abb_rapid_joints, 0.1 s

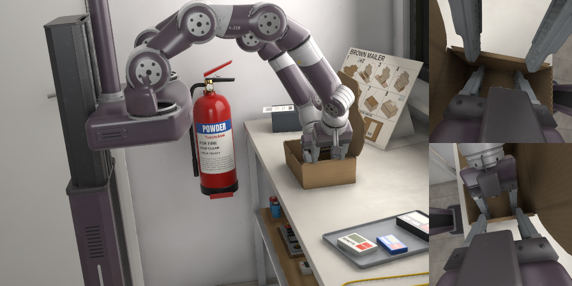R joints -3 53 30 65 53 44 -133, 511 -40 92, -2 56 -83, 100 4 0, 66. L joints -7 63 40 50 72 44 -141, 506 -18 29, 4 -68 -74, -100 -5 -1, 67. Torso joints 791. Base. Camera 160 -1659 676, 2 95 -30, 99 -6 -10
T_ROB_R: MoveAbsJ [-3.0,53.3,30.4,65.4,52.9,44.2,-132.6], vmax, fine, tool0;
T_ROB_R: g_MoveTo 65.9;
T_ROB_L: MoveAbsJ [-7.5,62.5,40.3,50.3,71.6,44.4,-141.4], vmax, fine, tool0;
T_ROB_L: g_MoveTo 66.9;
Set_torso [791.4];
Set_base [0.0,0.0,0.0];

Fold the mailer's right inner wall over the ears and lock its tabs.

T_ROB_R: MoveAbsJ [-7.4,53.2,28.4,67.6,44.0,36.9,-122.2], vmax, fine, tool0;
T_ROB_R: g_MoveTo 65.8;
T_ROB_L: MoveAbsJ [-7.8,63.2,39.8,49.8,71.9,44.7,-141.1], vmax, fine, tool0;
Set_torso [790.5];
Set_base [0.0,-0.2,0.0];
